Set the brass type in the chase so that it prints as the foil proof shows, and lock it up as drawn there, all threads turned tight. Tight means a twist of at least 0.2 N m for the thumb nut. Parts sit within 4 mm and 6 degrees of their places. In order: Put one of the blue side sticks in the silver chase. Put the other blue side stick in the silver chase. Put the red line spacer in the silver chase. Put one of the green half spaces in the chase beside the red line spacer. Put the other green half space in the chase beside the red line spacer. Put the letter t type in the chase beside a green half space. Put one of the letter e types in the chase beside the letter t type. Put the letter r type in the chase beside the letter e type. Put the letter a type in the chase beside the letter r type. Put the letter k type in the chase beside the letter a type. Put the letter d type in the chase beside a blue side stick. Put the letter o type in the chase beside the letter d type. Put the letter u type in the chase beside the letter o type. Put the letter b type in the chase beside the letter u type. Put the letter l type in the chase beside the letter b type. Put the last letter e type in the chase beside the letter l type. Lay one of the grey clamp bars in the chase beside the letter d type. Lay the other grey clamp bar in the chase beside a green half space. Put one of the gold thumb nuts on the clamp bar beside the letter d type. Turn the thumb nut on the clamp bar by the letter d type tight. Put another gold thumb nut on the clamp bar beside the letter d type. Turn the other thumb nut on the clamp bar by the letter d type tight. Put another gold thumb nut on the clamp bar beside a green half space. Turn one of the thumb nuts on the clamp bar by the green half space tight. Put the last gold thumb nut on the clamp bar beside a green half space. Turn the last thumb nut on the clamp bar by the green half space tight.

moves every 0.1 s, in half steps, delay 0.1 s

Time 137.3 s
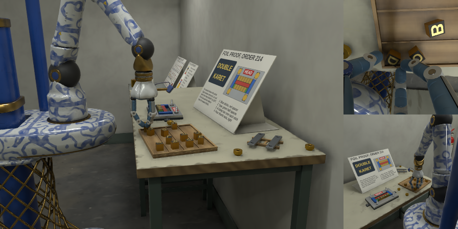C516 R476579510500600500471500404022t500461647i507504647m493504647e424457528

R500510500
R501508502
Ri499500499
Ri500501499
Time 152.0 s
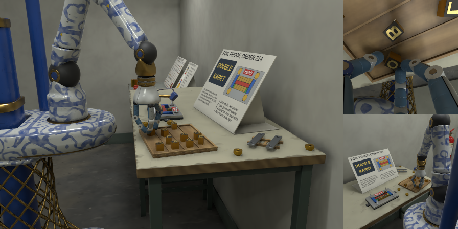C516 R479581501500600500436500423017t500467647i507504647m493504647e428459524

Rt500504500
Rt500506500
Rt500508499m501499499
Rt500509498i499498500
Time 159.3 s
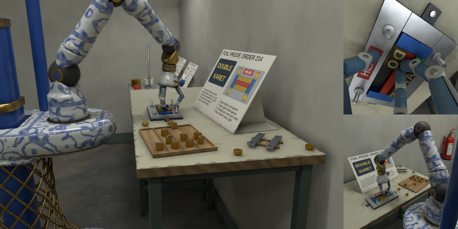C516 R493580574490599497401490486023t500458645i507504646m493504647e451470532

hold
hold
Rt500500501
Rt500498501
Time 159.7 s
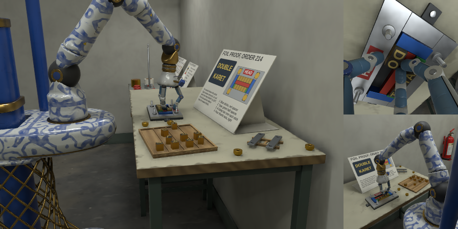C516 R493580574490599497401490486021t500462647i508504647m493504646e451470532

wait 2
R499498498m500500501
R499492498m500500501
R499478498m501500500
R499462496500502500500m501500499
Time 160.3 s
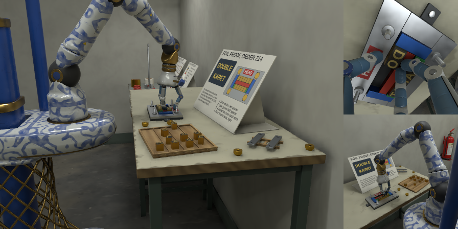C516 R493579574490599497401490486022t500461647i508504647m493504647e449469532

R504446472499516498500
R507442444498532497500
R510460421496552495500
R513484412495568496500
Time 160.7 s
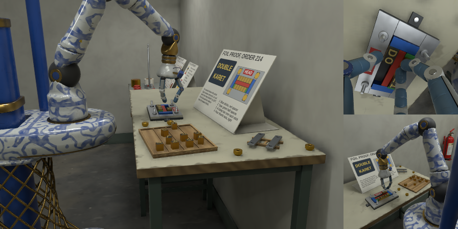C516 R494569568491600498400491498021t500461647i508504647m493504647e442465530

R512498410495578494500
R511500413495582494500
R510498414495582494500
R514500413497584492500
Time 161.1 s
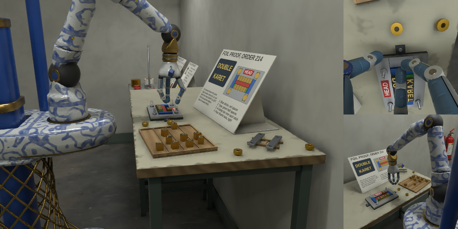C516 R496567550495600499414496550021t500461647i508504647m493504647e435461527

R513502412498580494500
R512504410498572494500
R510518421499556496500
R508532441499540496500
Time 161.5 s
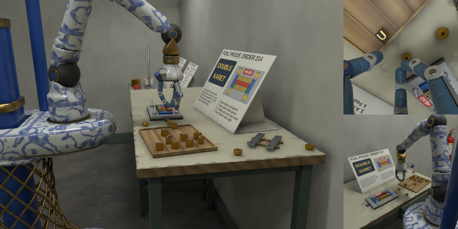C516 R499568528499600500461500592021t500461647i508504647m493504647e433461524

R504536466499522498500
R502532486
R500520497
hold
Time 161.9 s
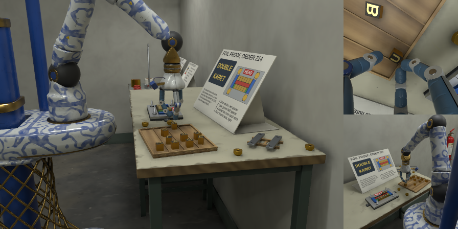C516 R500575522500600500474500597021t500461647i508504647m493504647e436463522

hold
hold
R501504504500502500500
R502510509500506500500
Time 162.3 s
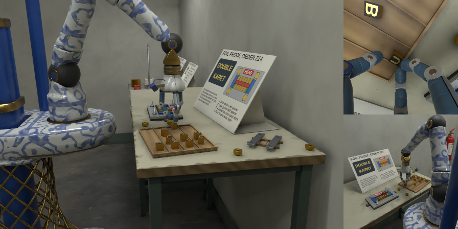C516 R500576522500600500474500597021t500461647i508504647m493504647e436463522

R504520509500508500500
R503524508500510500500
R501520504
R500514500
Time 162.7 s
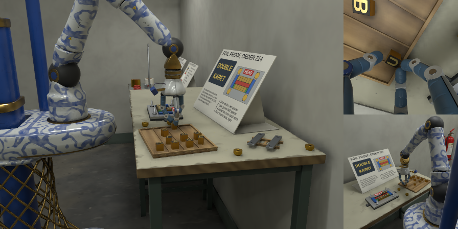C516 R501580524500600500480500598021t500461647i508504647m493504647e439464522

R500508500
hold
hold
hold
Rt500511500
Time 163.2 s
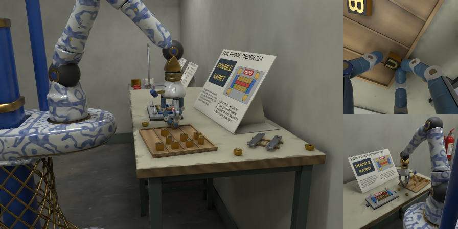C516 R501581524500600500480500598021t500461647i508504647m493504647e440465521

hold
hold
Rt500505499
Rt500506499i499499499m500499500
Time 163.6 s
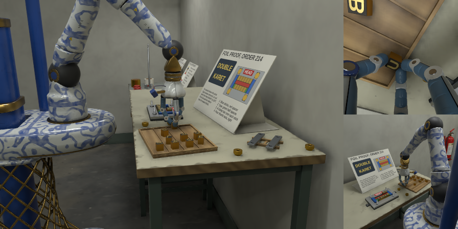C516 R501581524500600500480500598016t500470647i508505647m493505647e440465521

Rt500508498i498498498m500498500
Rt500508498
Rt500508497i497496497m501496499
Ri497494497m502495498
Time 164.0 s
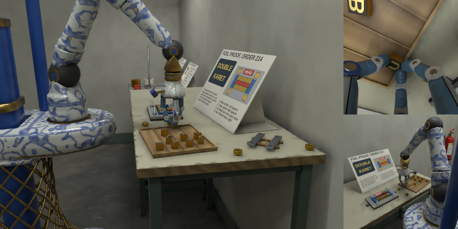C516 R501581524500600500480500598015t500472647i507506647m492505647e440465521

Rt500507496i497493497m503494498
hold
hold
R500482500
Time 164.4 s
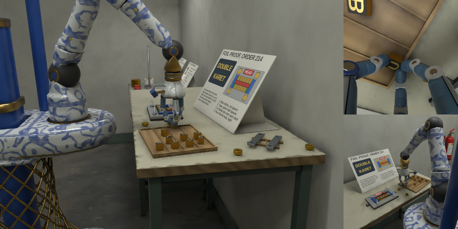C516 R501581524500600500480500598014t500471646i507504646m493504647e440465521

R500464503500498500500
R496444518500490500500
R494434535500476500500
R491448560500458500500
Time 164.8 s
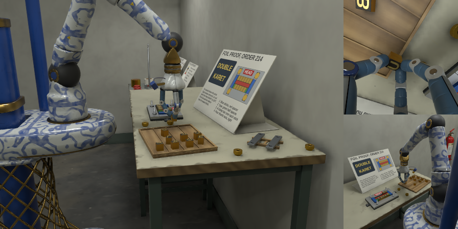C516 R500571528500600500472500596014t500471646i507504646m493504647e433461524

R487472578500442500500
R487490585501432502500
R488498583501428502500
R488500580501424502500
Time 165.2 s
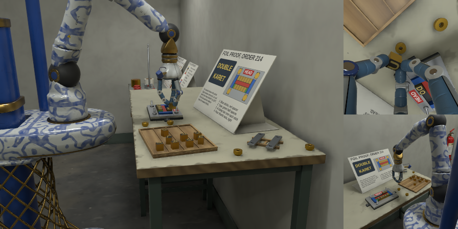C516 R498567545500600500431500572014t500471646i507504646m493504647e432460528

R488500580500422500500
R486500581500424500500
R486500581501428502500
R488500583503432500500e522510503
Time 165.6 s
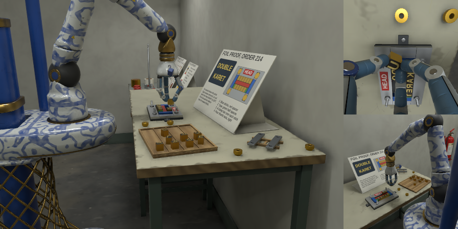C516 R495567562500600499403500525014t500471646i507504646m493504647e434461531

R488504583502438499500
R489514571500452500500
R491522557501470502500
R496526534503486500500
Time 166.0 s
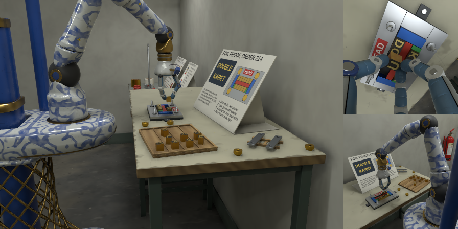C516 R493569576500600499400500490014t500471646i507504646m493504647e439463532

R497526512502496499500
R497516502
hold
hold
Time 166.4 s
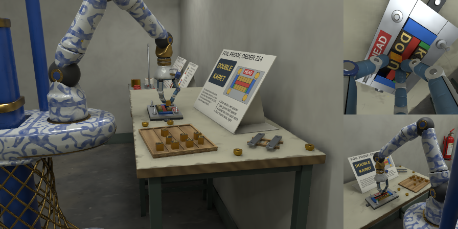C516 R492574580500600500401500487014t500471646i507504646m493504647e443465534

hold
R502500499501500502500
R504502499503500508500
R507506500507498515500
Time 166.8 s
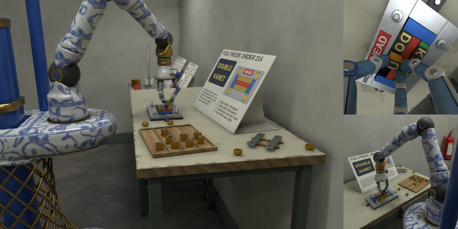C516 R492574580498600501401498487014t500471646i507504646m493504647e445466533

R507510500505498514500
R504512499
R500510500
R500510500
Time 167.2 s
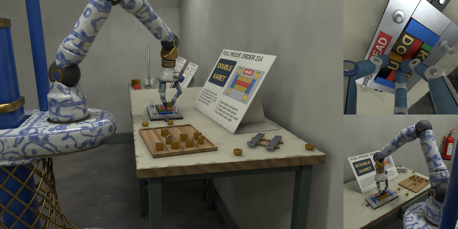C516 R493576580492600503401492486014t500471646i507504646m493504647e449469531

R499510498
R494508499
R494506499
R499506498
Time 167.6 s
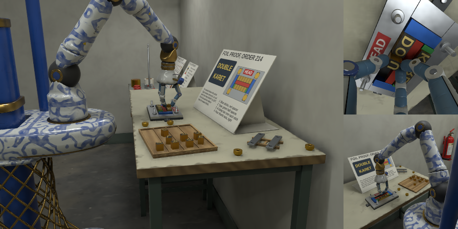C516 R493578579492600503401492486014t500471646i507504646m493504647e450469531

R502508499
R500506497
R500504497
R500502497
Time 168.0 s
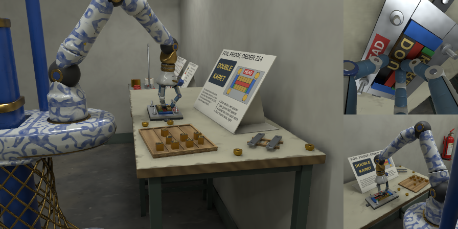C516 R493580579492600503401492486014t500471646i507504646m493504647e450470531

hold
hold
hold
Rt500492500i499500500m500500499
Rt500487500i499500501
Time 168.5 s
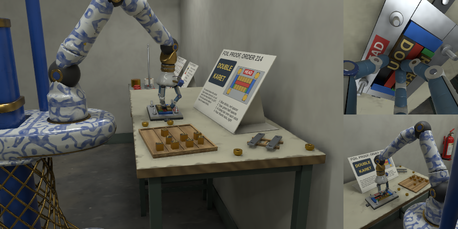C516 R493580579492600503401492486015t500470646i507504646m493504647e450470531

Rt500484499i499499501m500500498
R500500500t500493500i499499500m501500499
Rt500502501m501500500
Rt500507501i500499499
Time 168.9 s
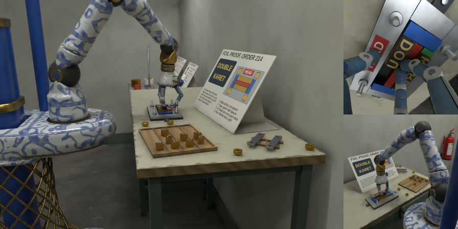C516 R493580579492600503401493486023t500458646i507504647m492504646e450470531

Ri500499498
Rt500503500
Ri500499499
Rt500499500
Ri500500501
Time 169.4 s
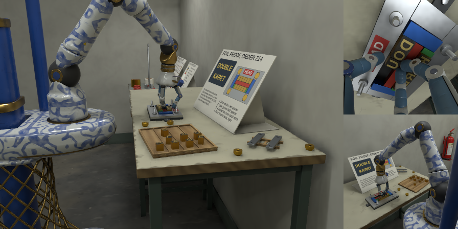C516 R493580579492600503401493486020t500464646i507504646m493504647e450470531

R500500500
hold
R499498498i499499500
R497492500i498499500
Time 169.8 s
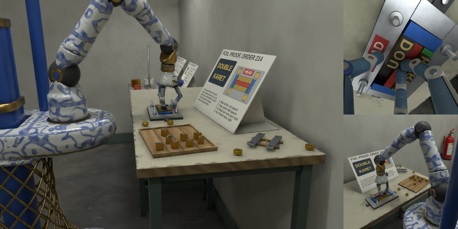C516 R493580579492600503401493486021t500463646i508504647m493505647e450470531

R497478500i499499500
R500462493500502500500
R500446467500510500500
R500442437497520500500i500500499
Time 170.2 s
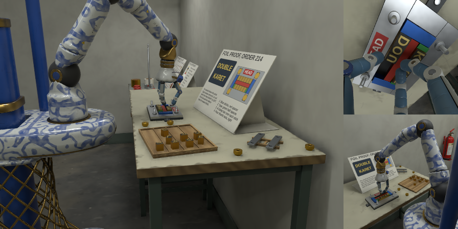C516 R492572576493600503401493489020t500462646i507504647m493504647e445466530

R498460408497532500500
R497486394496542498500
R498498388494552499500
R498500388494558499500
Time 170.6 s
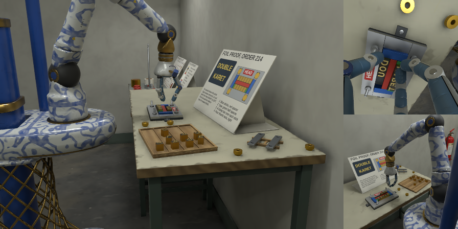C516 R492567555495600503402494518020t500462646i508504646m493504647e432460526

R499500390494560499500
R500500392495560496500
R498498393495560496500
R499498390495560496500
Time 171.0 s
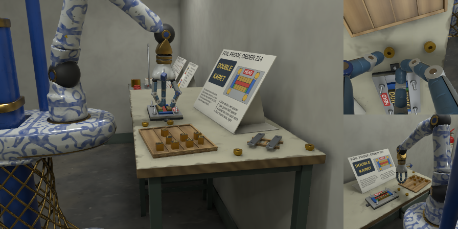C516 R492567534497600502416497554020t500462646i508504646m493504647e427459524

R499500390496554498500
R498506393496546498500
R499520407496536498500
R499534433497524500500
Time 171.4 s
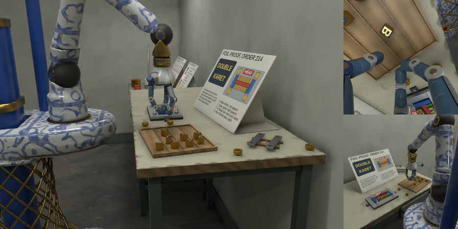C516 R491569509500600501444499583020t500462646i508504646m493504647e426459519

R501538462499512498500
R501532484
R499518498i499500500
hold
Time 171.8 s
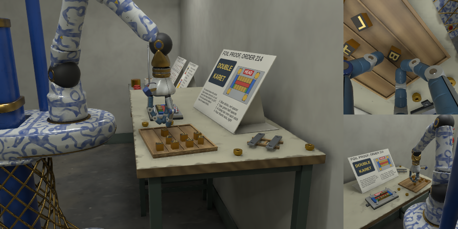C516 R491575504500600501449500586020t500462646i508504646m493504647e429461516

hold
hold
R500506500
R499512498498498501500
R499520498
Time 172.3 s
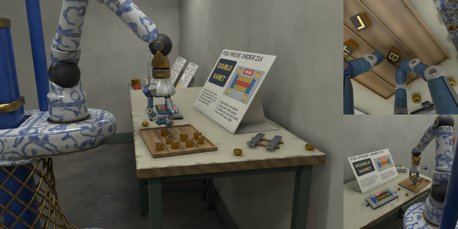C516 R491576504500600500449500586020t500462646i507504647m493504647e429461515

R500524500498498501500
R500520500
R500512500
R498506501
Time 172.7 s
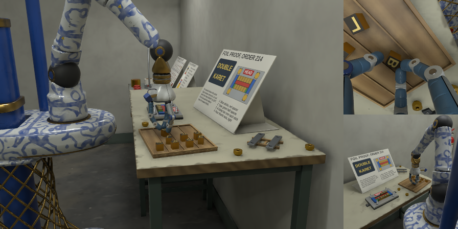C516 R491581504499600499447500585020t500462646i507504647m493504647e432463514

hold
R500500500
hold
Rt500509500
hold
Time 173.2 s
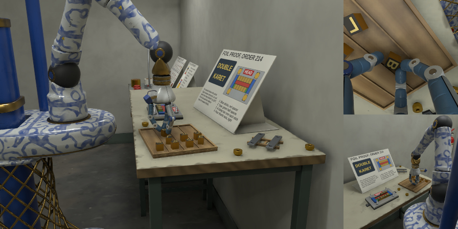C516 R491581504500600499447501585019t500464646i507504647m493504647e432463514

hold
Rt500505500
Rt500506500
Rt500508500
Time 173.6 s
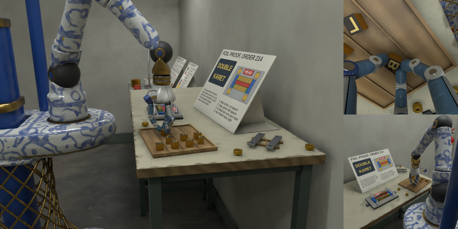C516 R491581504500600499447501585015t500471647i507505647m493505647e432463514

Rt500509498i498498499m501498499
Rt500509497m501497499
Rt500508496i498496498m501495499
Rt500507496i497494498m502493499
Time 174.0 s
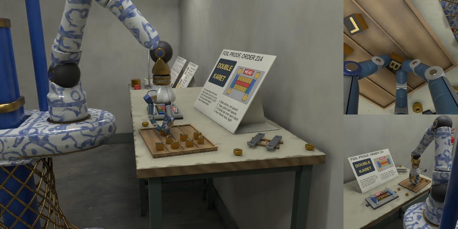C516 R491581504500600499447501585015t500473647i507506647m493506647e432463514

hold
hold
hold
R500484500
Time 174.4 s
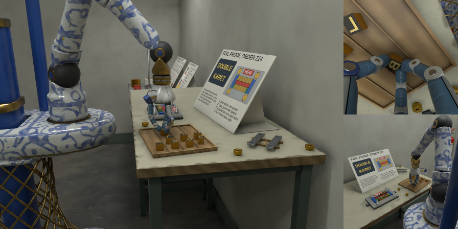C516 R491581504500600499447500585014t500472646i507505647m493505648e432463514

R500464503500498500500
R500442520500494500500
R500432540500486500500
R500448573501476502500
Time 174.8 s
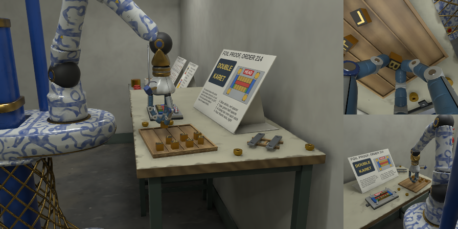C516 R491571508500600499443501582014t500472646i507505647m493504648e426459519

R501474597501464502500
R502492607501456502500
R499498607503452500500
R499500604502450499500
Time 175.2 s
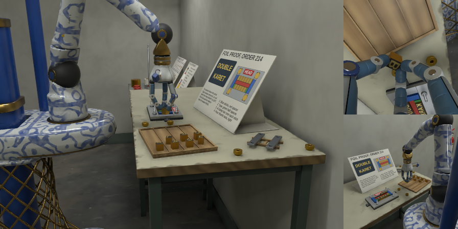C516 R491567530499600499421500562014t500472646i507505647m492504648e425458525

R501500603502448499500
R502500604503446500500
R502500604501446502500
R502500604501448502500
